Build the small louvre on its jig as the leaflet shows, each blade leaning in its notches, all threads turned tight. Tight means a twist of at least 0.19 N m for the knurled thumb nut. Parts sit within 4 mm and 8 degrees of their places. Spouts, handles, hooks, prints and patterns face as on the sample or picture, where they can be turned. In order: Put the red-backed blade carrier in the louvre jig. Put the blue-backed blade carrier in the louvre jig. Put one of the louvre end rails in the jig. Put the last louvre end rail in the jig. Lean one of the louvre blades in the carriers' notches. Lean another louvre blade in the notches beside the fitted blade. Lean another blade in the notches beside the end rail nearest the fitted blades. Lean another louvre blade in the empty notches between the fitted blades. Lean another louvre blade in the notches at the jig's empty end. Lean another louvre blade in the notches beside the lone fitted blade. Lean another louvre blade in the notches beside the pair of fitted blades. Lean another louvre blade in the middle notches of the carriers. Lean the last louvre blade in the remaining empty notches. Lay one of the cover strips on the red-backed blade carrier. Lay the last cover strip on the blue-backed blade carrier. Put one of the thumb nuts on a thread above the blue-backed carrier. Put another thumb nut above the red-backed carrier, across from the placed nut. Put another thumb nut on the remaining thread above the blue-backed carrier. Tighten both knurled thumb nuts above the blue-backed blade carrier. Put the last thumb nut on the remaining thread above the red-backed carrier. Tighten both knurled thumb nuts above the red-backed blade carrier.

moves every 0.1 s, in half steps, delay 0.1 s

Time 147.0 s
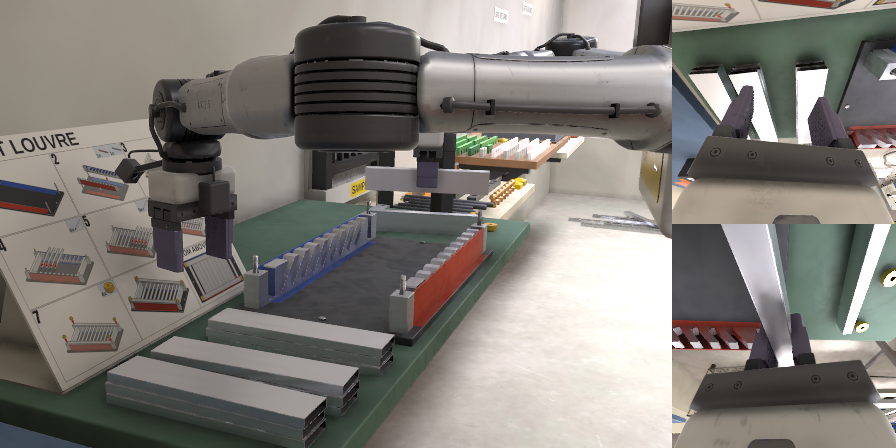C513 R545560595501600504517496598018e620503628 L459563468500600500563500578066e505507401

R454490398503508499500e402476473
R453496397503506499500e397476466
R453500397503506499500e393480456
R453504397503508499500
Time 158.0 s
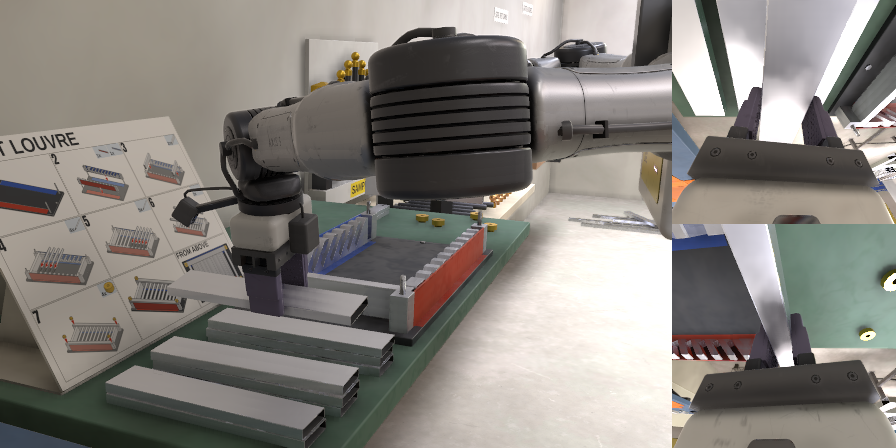C513 R545564604497600493532508595018e625505629 L488568452508598516540482590049e518510371

R481508423492510502500e463494496 L547486608521500492500
R487544445493508503500e472504497 L547486608519500493500
R496552472 L547486608519500493500e471508564
R498540492497502501500 L549486609520500491500e473510563
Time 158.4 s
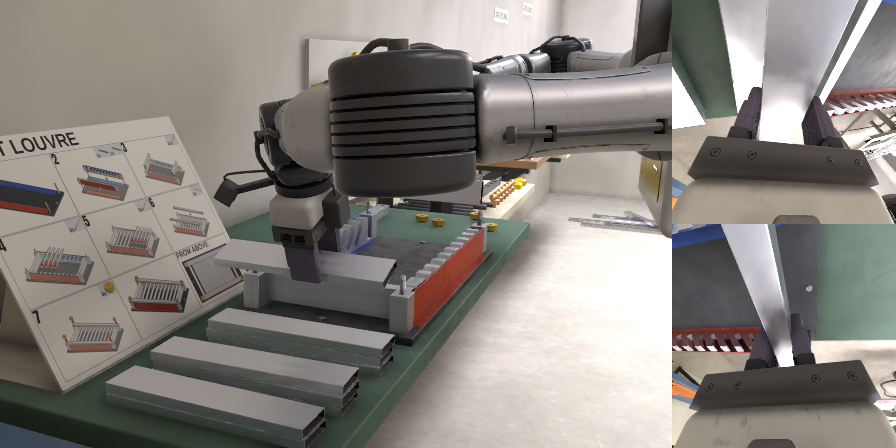C513 R542565588495599487538514591018e617504628 L497565475514595530539467586049e512512383

R500520500 L546482610521500492500e476510567
L546486610520500491500e477516573
L547484608520500491500e479512576
L547484608521498492500
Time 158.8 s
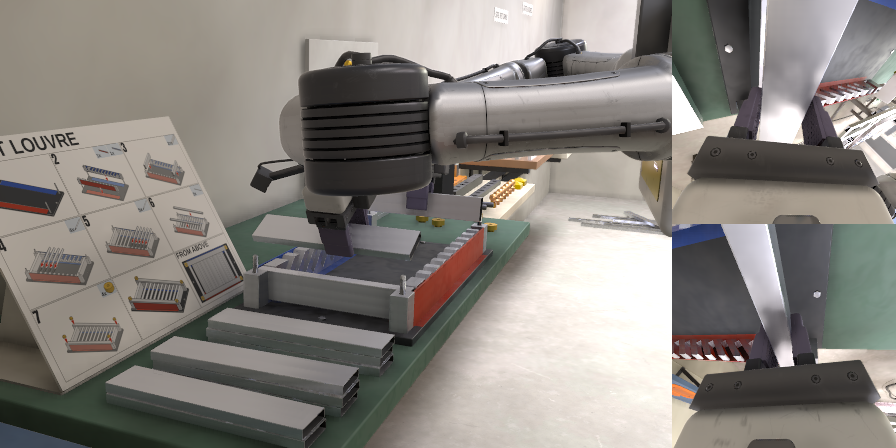C513 R541570587494599486539515591018e616505628 L508562498520588542536453581049e506515398

R499498502 L545484607521498492500
L547488608519500493500
L546496610519500493500
L545504607520500494500e500528584
